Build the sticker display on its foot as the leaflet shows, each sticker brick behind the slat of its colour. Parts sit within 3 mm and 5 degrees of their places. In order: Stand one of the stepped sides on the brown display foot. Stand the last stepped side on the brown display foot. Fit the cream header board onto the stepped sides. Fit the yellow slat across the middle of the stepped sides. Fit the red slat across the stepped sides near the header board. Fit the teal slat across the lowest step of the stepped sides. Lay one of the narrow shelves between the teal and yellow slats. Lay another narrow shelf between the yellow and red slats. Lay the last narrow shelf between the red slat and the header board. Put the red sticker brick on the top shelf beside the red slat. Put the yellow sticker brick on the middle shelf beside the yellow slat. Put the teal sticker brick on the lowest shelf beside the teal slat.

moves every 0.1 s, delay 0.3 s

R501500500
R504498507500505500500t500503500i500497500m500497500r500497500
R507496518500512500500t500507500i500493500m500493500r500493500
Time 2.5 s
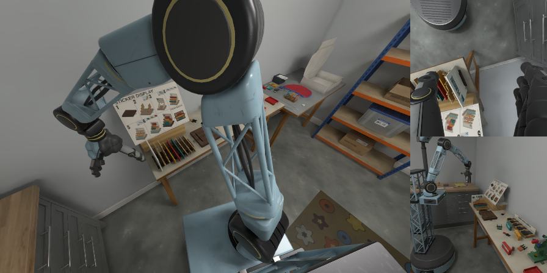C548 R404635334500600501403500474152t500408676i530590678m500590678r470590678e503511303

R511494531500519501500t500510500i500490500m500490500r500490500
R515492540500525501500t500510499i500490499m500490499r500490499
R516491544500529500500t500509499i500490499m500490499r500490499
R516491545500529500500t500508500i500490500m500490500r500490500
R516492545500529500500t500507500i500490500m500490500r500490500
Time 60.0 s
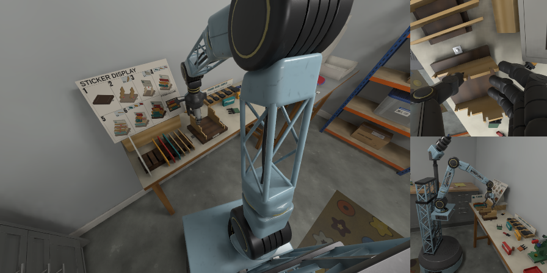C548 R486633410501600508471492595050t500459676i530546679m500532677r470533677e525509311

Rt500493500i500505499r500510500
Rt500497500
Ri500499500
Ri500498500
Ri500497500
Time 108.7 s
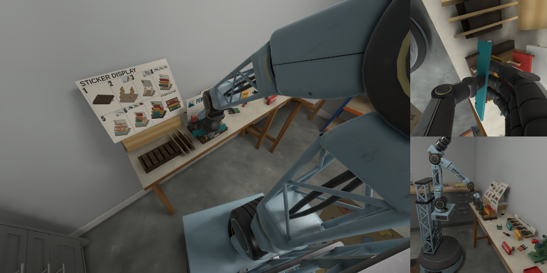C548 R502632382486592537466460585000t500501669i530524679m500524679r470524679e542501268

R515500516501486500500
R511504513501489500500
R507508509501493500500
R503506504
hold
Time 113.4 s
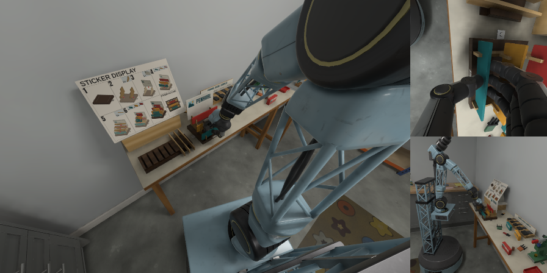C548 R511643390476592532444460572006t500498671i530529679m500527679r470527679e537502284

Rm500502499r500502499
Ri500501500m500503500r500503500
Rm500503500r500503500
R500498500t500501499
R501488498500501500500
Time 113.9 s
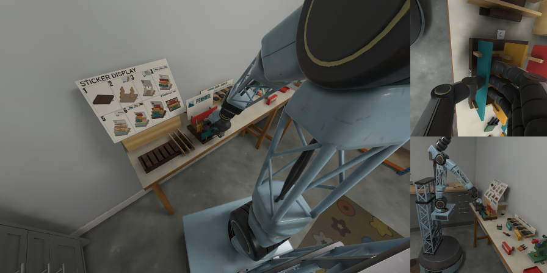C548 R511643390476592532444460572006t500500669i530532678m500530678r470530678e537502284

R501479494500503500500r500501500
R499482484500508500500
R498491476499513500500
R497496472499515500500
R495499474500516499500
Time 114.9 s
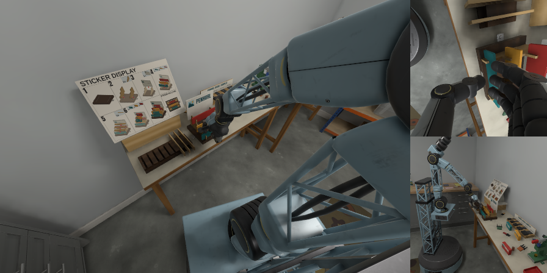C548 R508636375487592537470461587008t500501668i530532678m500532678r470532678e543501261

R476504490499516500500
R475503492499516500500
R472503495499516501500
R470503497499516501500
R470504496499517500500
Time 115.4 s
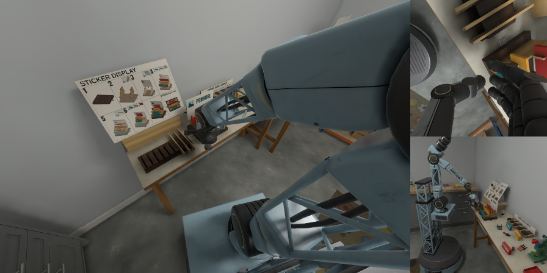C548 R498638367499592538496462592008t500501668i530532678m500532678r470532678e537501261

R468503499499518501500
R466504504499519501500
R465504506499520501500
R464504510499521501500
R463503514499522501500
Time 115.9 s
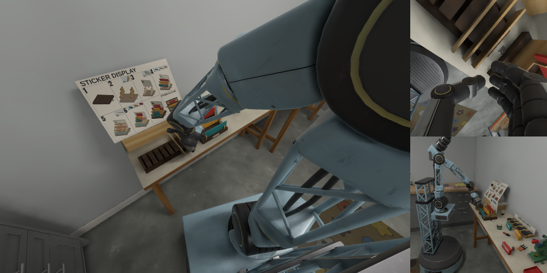C548 R482640366510593535526463589008t500501668i530532678m500532678r470532678e532501278

R463503517499522500500
R462503519499522500500
R462503520499523501500
R471506515499517501500
R484508508500509501500
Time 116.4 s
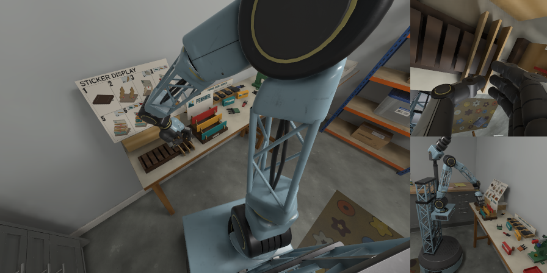C548 R462641373522594527560465572008t500501668i530532678m500532678r470532678e522508307

R495505503501504501500
hold
R500500500
hold
hold
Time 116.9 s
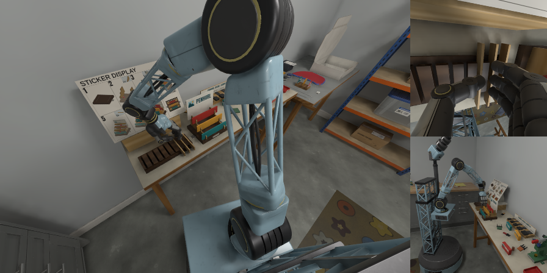C548 R451644378526594520575467557008t500501668i530532678m500532678r470532678e515513318

hold
hold
R501499501
hold
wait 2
R500504499t500500501
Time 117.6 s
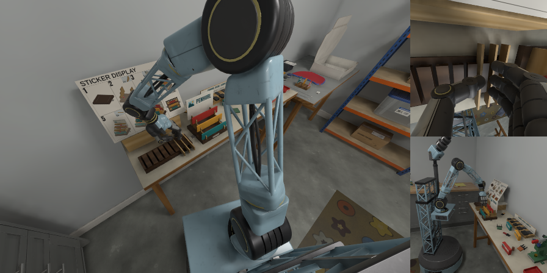C548 R452644379526594521575467557008t500501668i530532678m500532678r470532678e516512318

R500509499500501499500e498503508
R500511499
R500512500
R500510499
R501508500
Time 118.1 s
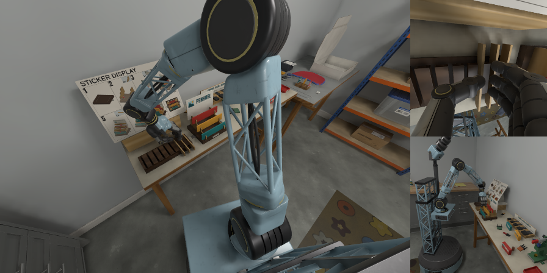C548 R452647378527594520575466557008t500501669i530532678m500532678r470532678e515514320

R501505500
R500502500
hold
hold
hold
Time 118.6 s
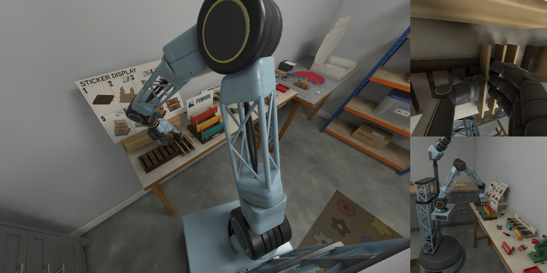C548 R452651378527594521575466556008t500501669i530532678m500532678r470532678e513515322

hold
hold
Rt500503498i500498501m500498501r500498501
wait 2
Ri500498500m500497500r500497500
Ri500497500m500497500r500497500
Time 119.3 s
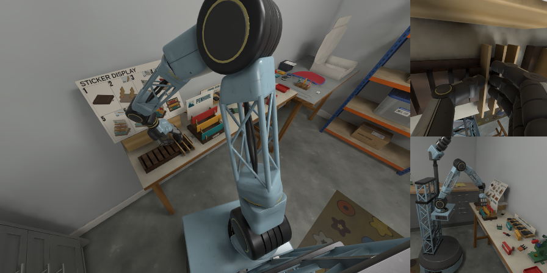C548 R452651378527594521575466557006t500502668i530532678m500532679r470532679e513515322

Rm500497500r500497500
Ri500497500m500497500r500497500
Ri500497500m500496500r500497500
Rr500497500
Rm500496500r500496500
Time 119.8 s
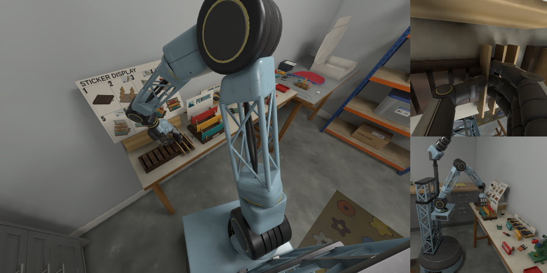C548 R452651378527594521575466557002t500503667i530528679m500528679r470528679e513515322

Ri500498500m500497499
hold
R500498500t500502499i500498500r500498499
R500487500
R501473500500499500500
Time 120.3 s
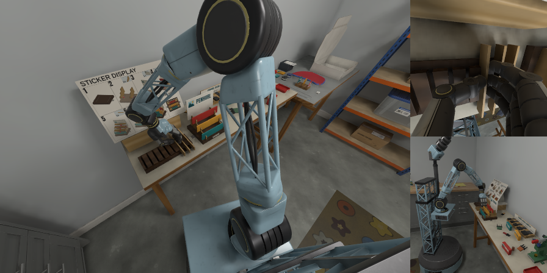C548 R452651378527594521575466557000t500503668i530527679m500526679r470526680e513515322

R506461500500496500500
R512458501500492500500
R524466501501484499500
R534477501501476499500
R540488501502472499500
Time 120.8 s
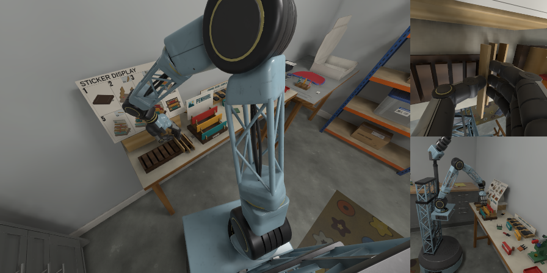C548 R453638378526594522573466560000t500503668i530527679m500526679r470526679e519509311

R542496501502472499500
R539500501502474499500
R535500502502476499500
R532500501501478499500
R530500501501480499500
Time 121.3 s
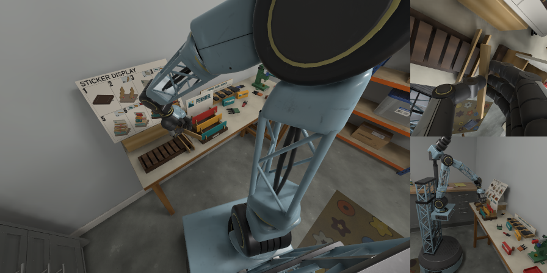C548 R472630379515593534538463585000t500503668i530527679m500526679r470526679e531502285

R529500501502480500500
R528500502502481500500e511500478
R526499502501482499500e514500486
R527500503501481499500e516500489
R527500503501482500500e516500491
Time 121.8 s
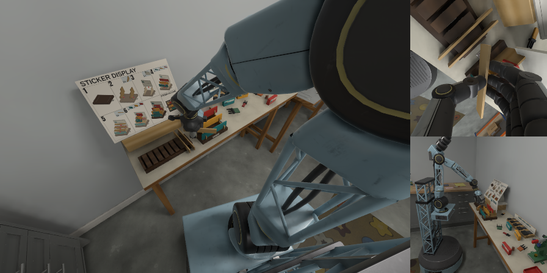C548 R489630380501592540502460592000t500503668i530527679m500526679r470526679e535501269

R522500506501484500500e513500498
R517500510501485500500
R516500512501486500500
R516500512501486500500
R515500513501485500500
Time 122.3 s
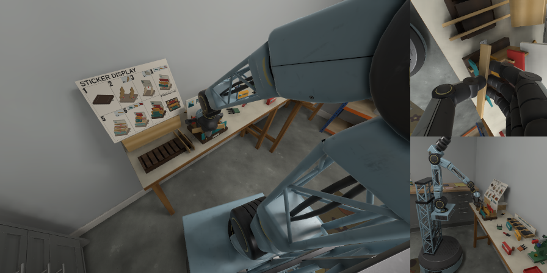C548 R501630382488591540473458587000t500503668i530527679m500526679r470526679e542501266

R514500515501485500500
R513501516501486500500
R509504512501490500500
R506508507501494500500
R503507503
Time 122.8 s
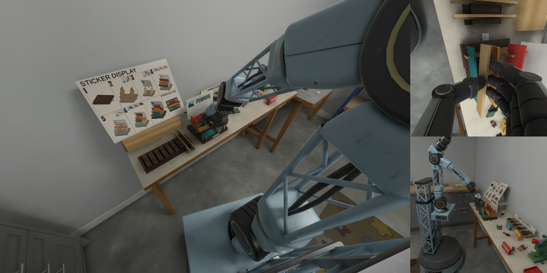C548 R508630389477590537451457576000t500503668i530527679m500526679r470526679e542501273

hold
hold
hold
hold
hold
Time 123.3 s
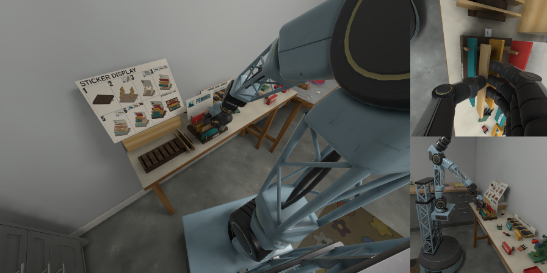C548 R511632392474590535446456571000t500503668i530527679m500526679r470526679e541501276

R499500500
R499501499
hold
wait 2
R499501501500499500500
R499503501
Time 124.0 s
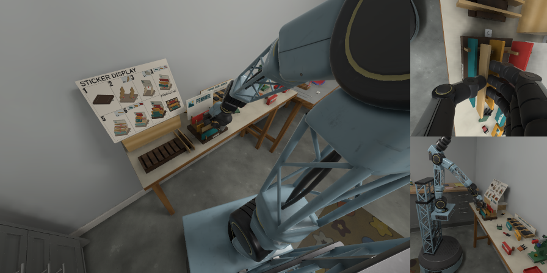C548 R510633392474590536446456571000t500503668i530527679m500526679r470526679e541501276

R500507501499499500500
R500509500
R501509500
R501508499
R501507499
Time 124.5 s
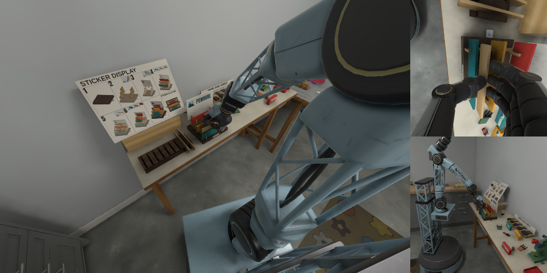C548 R510635392473590534444457571000t500503668i530527679m500526679r470526679e540501279

R501505499
hold
hold
hold
Rt500499500i500503500m500503500r500503500
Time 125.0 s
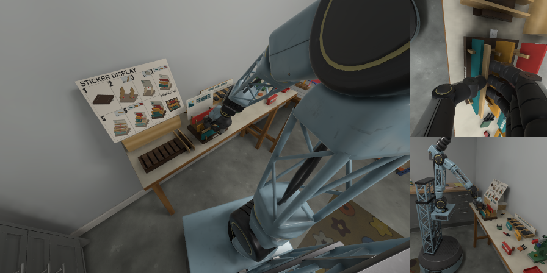C548 R511638392473590534445456571000t500503668i530527679m500526679r470526679e539501281

Rt500498501
Rt500498502
Ri500503500m500503500r500503500
Rt500501500i500502499m500502499
Rt500501499i500502499m500502499r500502499
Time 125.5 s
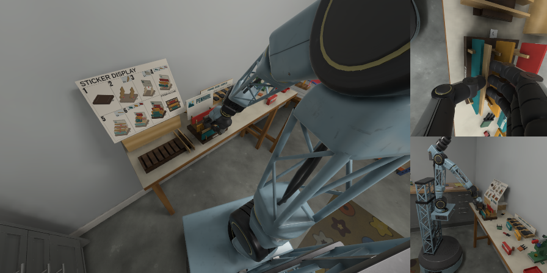C548 R511638392473590534445456571004t500501668i530529679m500529679r470529679e539501281

hold
Rt500501499m500502500r500501499
Ri500501500r500502500
hold
Rr500501500
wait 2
R500496499502500501500
R501493498504501502500
R506494492
R510498487
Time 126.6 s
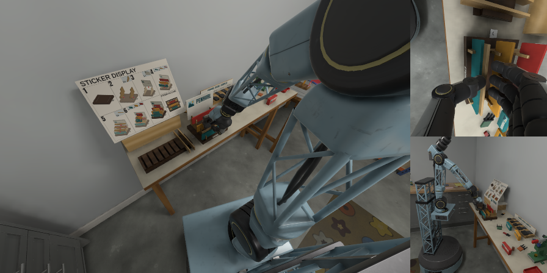C548 R510638392473590535445456571006t500502668i530532679m500532678r470532678e539501279

R511501486
R509504488
R505507494
R501509499
R497507504
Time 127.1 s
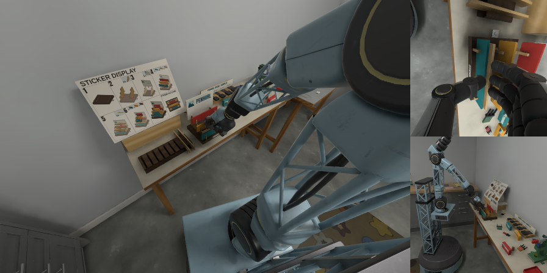C548 R514637386472588538446453570006t500502668i530532679m500532678r470532678e543501272

R495503507
R494500508
R494498507
R496494506
R498490504
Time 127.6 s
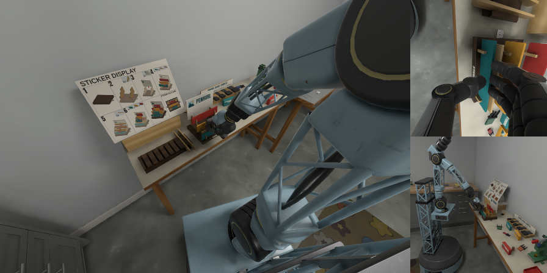C548 R514640387472588538446453570006t500502668i530532679m500532678r470532678e541501277

R499485501
R500483499
R501488499
hold
hold
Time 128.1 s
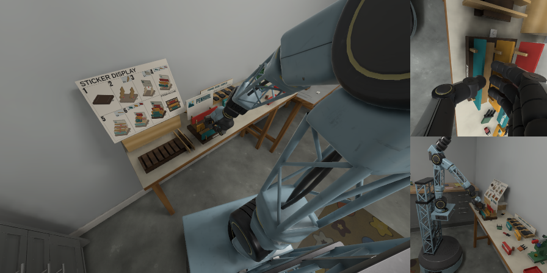C548 R512635389472588538446453570006t500502668i530532679m500532678r470532678e542501273

hold
R499492499500501501500t500501499
R497485497500503500500
R492488495500507500500
R486496494499511500500t500501499
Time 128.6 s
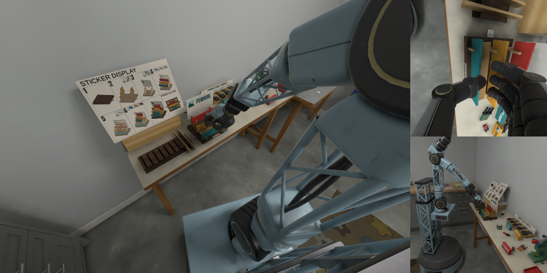C548 R512632389472588538446453570006t500502668i530532679m500532678r470532678e543501271

R483501495498513499500
R483501494499514499500
R482501494499514500500
R482500494499513500500
R483500494499513500500
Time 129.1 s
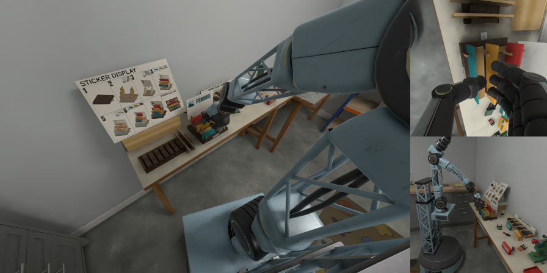C548 R506629387480589541459455579005t500503667i530532679m500532678r470532678e543501267

R483501494499514500500
R482501494498515500500
R482501494498515500500
R482501493498515500500
R480502493498516500500
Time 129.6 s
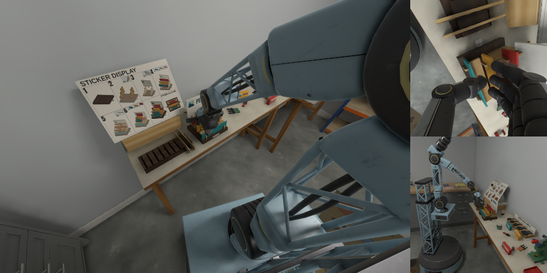C548 R497629384491590543481456588005t500503667i530532679m500532678r470532678e539501267

R477502493498518500500
R476502493498519500500
R474501494498521501500
R471502497498524501500
R468502500498526501500
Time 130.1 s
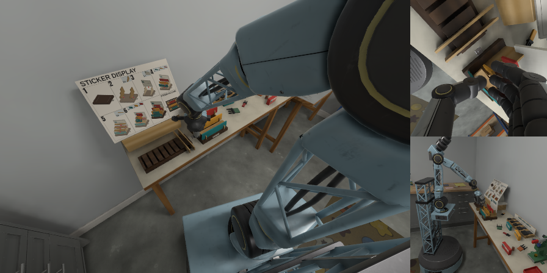C548 R486630380504591541509459591005t500503667i530532679m500532678r470532678e535501274

R465502504498528501500
R465503507498528501500
R466507510498528502500
R471514510498524502500
R479523507499517501500
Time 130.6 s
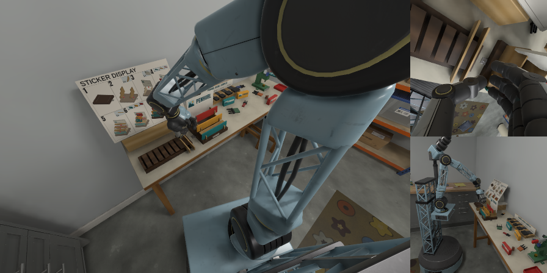C548 R470630380520593531551463578005t500503667i530532679m500532678r470532678e525504295

R487527504499510501500e485512529
R494525501500505501500e492509520
R499518501
R501508500
hold
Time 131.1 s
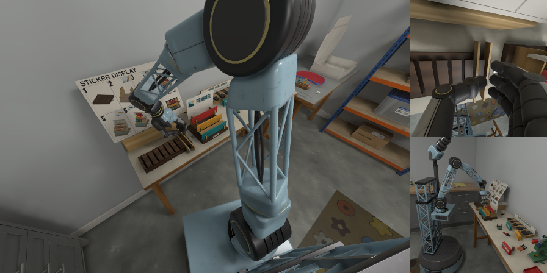C548 R458641383527594521575466557005t500503667i530532679m500532678r470532678e515511313

hold
R500500500
R500502500t500499501
R501505500
R501508500
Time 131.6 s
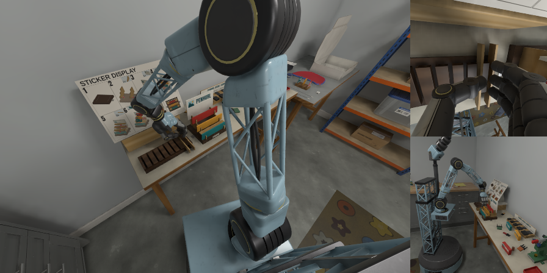C548 R458644383527594521575466557005t500503667i530532679m500532678r470532678e515511314

R501510500
R501511500
R500509500
R500506500
R500504500
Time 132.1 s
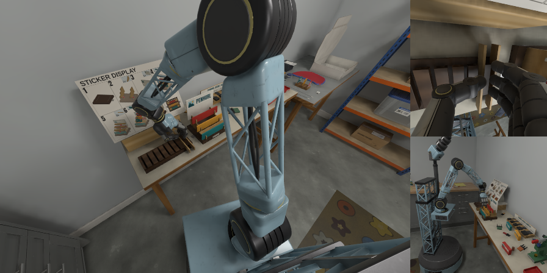C548 R458648383527594521575466557006t500503667i530532679m500532678r470532678e513512316

hold
R500501500t500499501
hold
hold
hold
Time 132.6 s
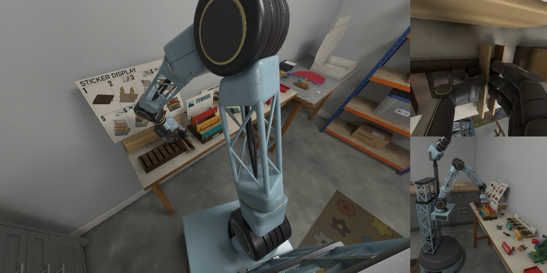C548 R458650383527594521575466557006t500503668i530532679m500532678r470532678e513513317

Rt500502499i500498501m500498501r500498501
hold
hold
Rt500502498i500496500m500497500r500497500
Rm500496500r500497500
Ri500496500r500497500
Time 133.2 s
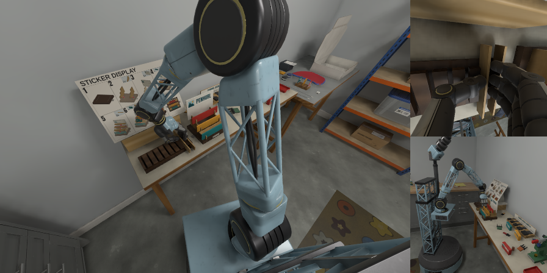C548 R458651383527594521575466557004t500503668i530530679m500530679r470531679e513513317

Ri500496499m500496499r500497500
Ri500495499m500496499r500497500
Rt500500501i500495499m500495499r500496500
hold
Rr500496499
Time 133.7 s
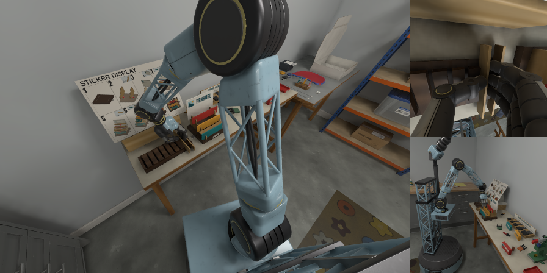C548 R458651383527594521575466557000t500503667i530527679m500527679r470527679e512513317

Rt500502500
R500498500
R500486500
R502474499500499500500
R511473494500493500500
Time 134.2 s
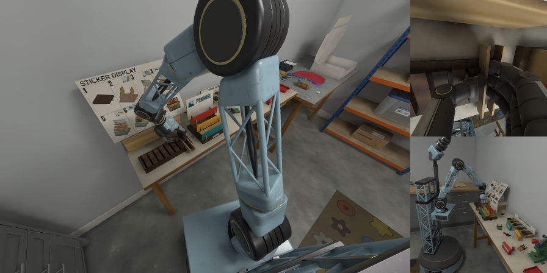C548 R458650383527594521575466557000t500502668i530525679m500526679r470526679e513513317

R521480489501486500500
R530487484501481499500
R536491480501477499500
R539493482501475499500
R539491486501475499500
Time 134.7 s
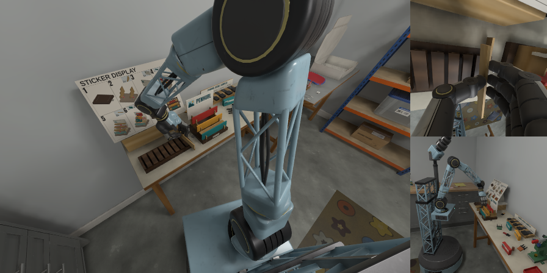C548 R466639379523594527563465569000t500502669i530525679m500526679r470526679e522506302

R537491490501476499500
R534491496502478499500
R530490502502480499500
R528490506501482499500
R526490508501483499500
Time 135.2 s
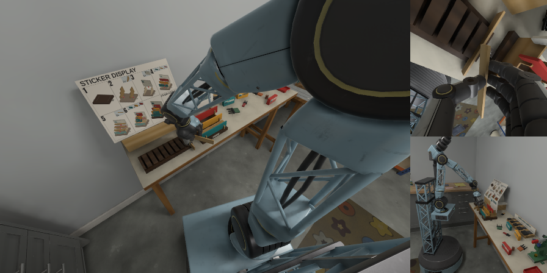C548 R486635373509592537526462589000t500502669i530525679m500526679r470526679e534501274

R523491510501483499500
R520491513501483500500
R520492514501483500500
R516492516502483500500
R510492520502484500500
